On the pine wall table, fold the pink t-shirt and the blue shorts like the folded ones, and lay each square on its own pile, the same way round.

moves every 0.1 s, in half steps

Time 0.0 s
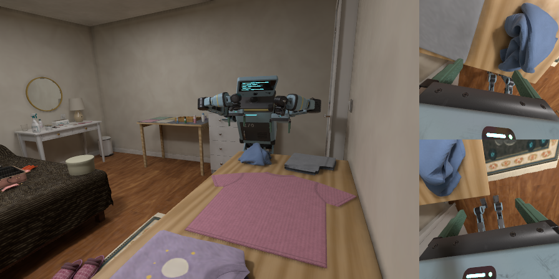C514 R549584697500600500407500536110e484542737 L617589642500600500407500537110e688549672

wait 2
B500499501
B501498502
B502496502
B502495503
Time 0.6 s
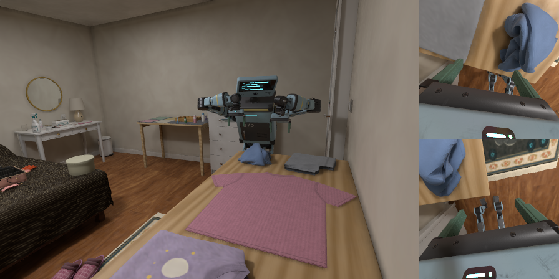C514 R549584697500600500406499535110e484542736 L617589643500600500407500536110e687549672

B502494504
B503493504
B504492505
B504491506
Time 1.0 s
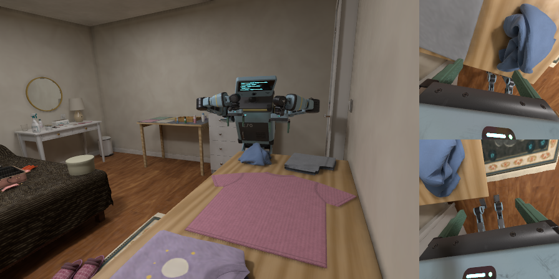C514 R547584696500600500406499534110e481542735 L616589643500600500406500535110e685549673

B504490507
B504489507
B505487508
B506486509
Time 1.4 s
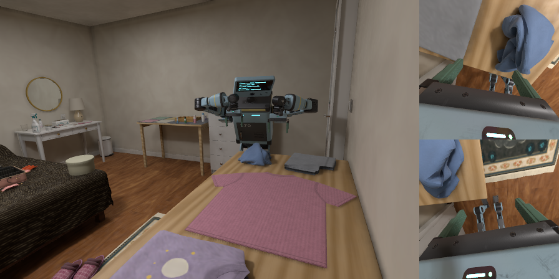C514 R544584695499600500405499532110e477542732 L614589643500600500406500533110e683549674

B507485510
B507484510
B507483511
B507482511
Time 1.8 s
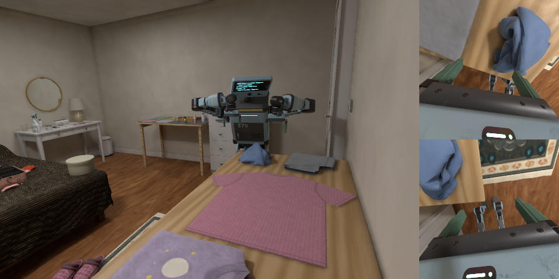C514 R539584692500600500404499529110e471542728 L611589643500600500405500530110e679549676

B508481512
B508480513
B509479514
B509478514
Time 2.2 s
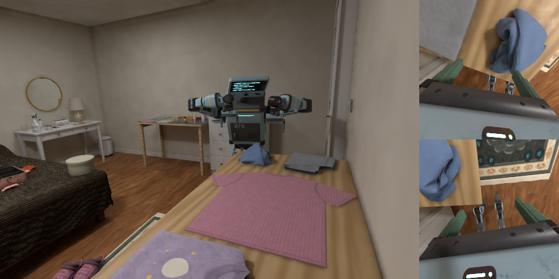C514 R534584689500600500403499525110e465542722 L607589643500600500404500526110e674549679

B510477515
B510476515
B511476516
B511475517
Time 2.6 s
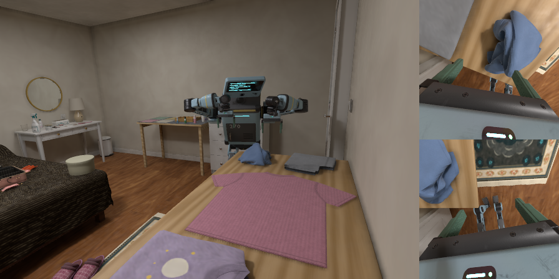C514 R527584686500600500402499521110e457542715 L603589642500600500402500522110e668549682

B511473517
B512472518
B512472518
B512471519
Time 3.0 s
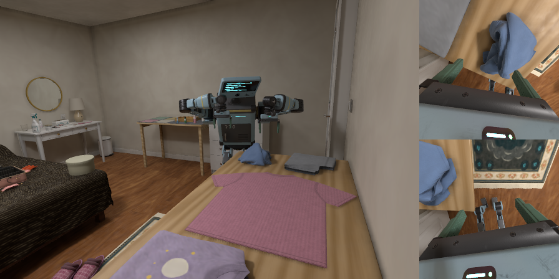C514 R520584681500600500401499516110e448542707 L598589642500600500401500517110e660549685

B513470519
B514469520
B514468520
B514468521
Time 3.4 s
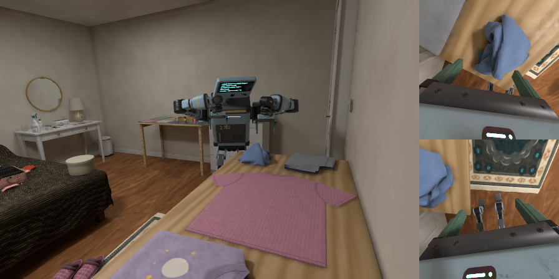C514 R512584675499600500400499510110e439542697 L592589641500600500401500511110e652549687

B514467522
B514467522
B514466522
B515465522
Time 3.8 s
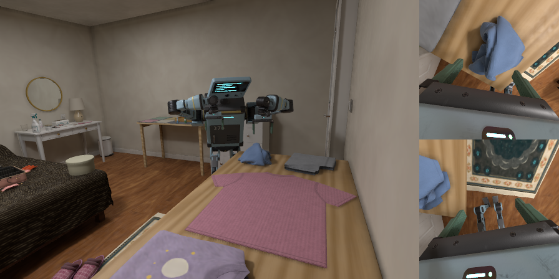C514 R504584669499600500400499503110e429542685 L586589639500600500400500504110e643549690

B516464523
B516464524
B516463524
B516463524
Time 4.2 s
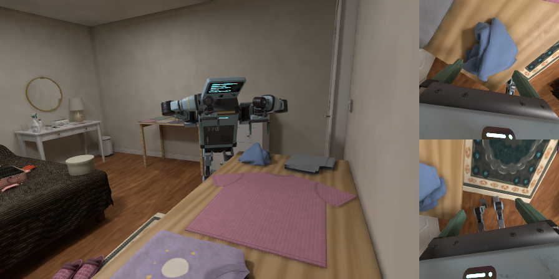C514 R496584660499600500400499496110e420542672 L580589637500600500400500497110e633549691

B516462524
B517462525
B517462525
B517461525
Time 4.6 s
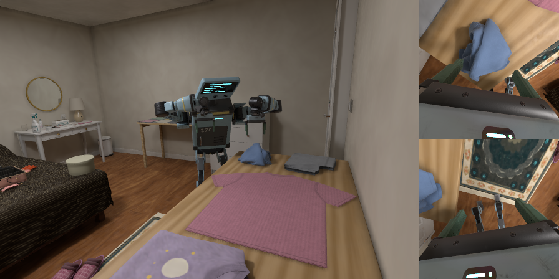C514 R487584651499600500401499489110e411542657 L573589634500600500401500490110e622549693

B517460526
B517460526
B517460526
B518460526
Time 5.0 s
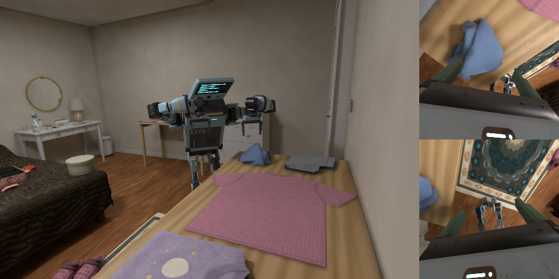C514 R479584642499600500402499481110e403542641 L566589631500600500402500482110e610549693

B518460526
B518459527
B518459527
B518459527
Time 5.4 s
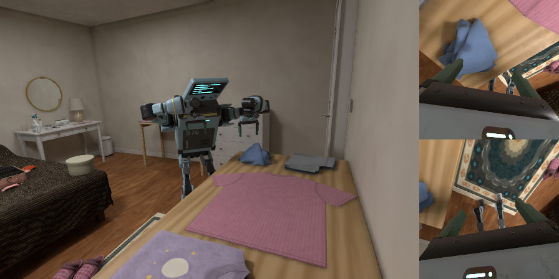C514 R473584631499600500404499473110e397542624 L560589627500600500403500474110e599549693

B518459526
B518458527
B518458527
B518459527
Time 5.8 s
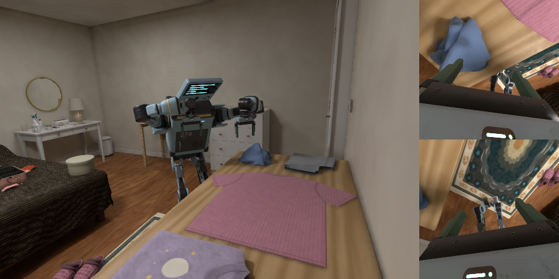C514 R466584619499600500406499465110e391542606 L553589623500600500406500466110e587549691

B518459527
B518458527
B518458527
B518459527
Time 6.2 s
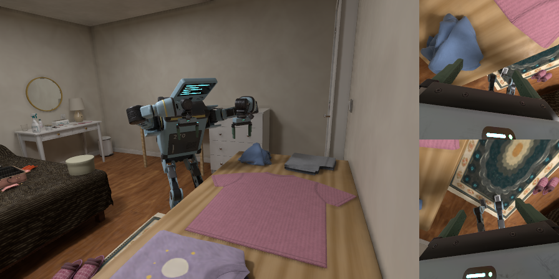C514 R461584607499600500409499458110e387542588 L547589618500600500409500459110e575549689

B518459527
B518459526
B518459526
B518459526
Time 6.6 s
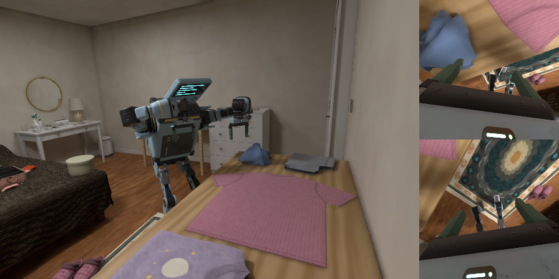C514 R456584595499600500413499451110e384542570 L542589612499600500413500452110e564549685

B518460527
B518460526
B517460526
B517460526
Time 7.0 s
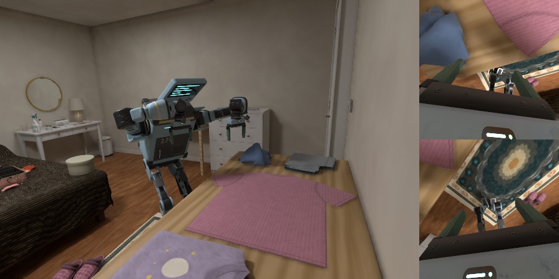C514 R453584582499600500417499444110e383542552 L537589607499600500417500445110e553549681

B517461526
B517461525
B517462524
B516462524
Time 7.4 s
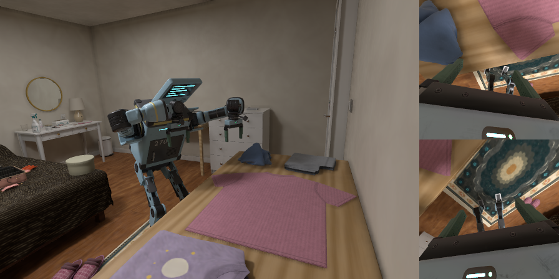C514 R451584570499600500422499438110e384542534 L533589601499600500421500439110e543549676

B516463524
B516463524
B516464524
B516464524
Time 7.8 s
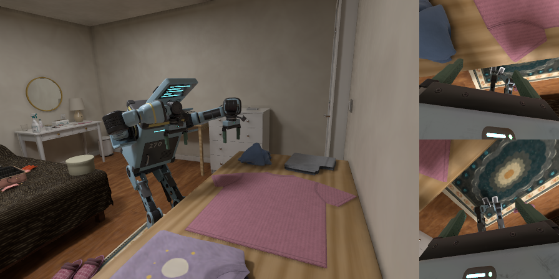C514 R450584558499600500426499432110e385542518 L529589595499600500426500433110e534549671

B515465523
B515465522
B514466522
B514467522
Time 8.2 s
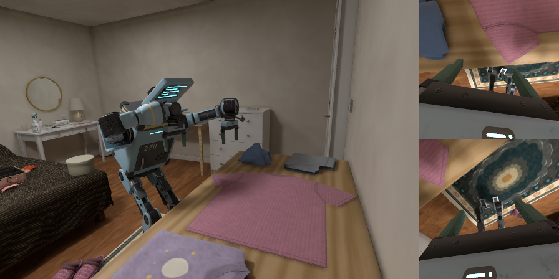C514 R449584547499600500431499427110e388542503 L526589589499600500431500428110e526549665

B514468521
B514468520
B514469520
B513470520
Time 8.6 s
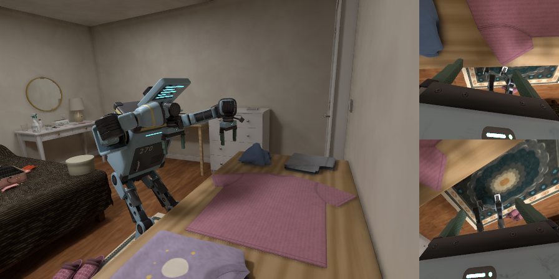C514 R450584537499600500436499423110e391542489 L523589584499600500435500424110e519549660

B512470519
B512471518
B512472518
B512473518
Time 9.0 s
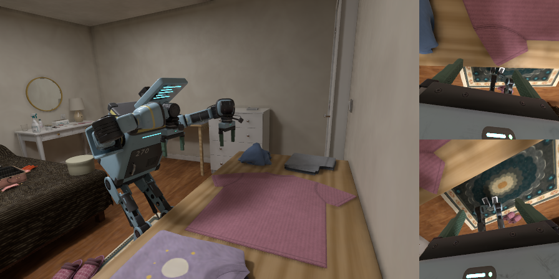C514 R450584528499600500440500420110e394542476 L521589579500600500440500420110e513549654

B511474517
B511475516
B510476516
B510477515
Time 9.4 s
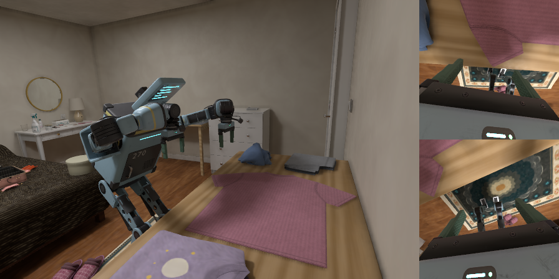C514 R452584520499600500444499417110e398542466 L520589574499600500444500417110e507549649

B509478514
B509478514
B509479514
B508481513
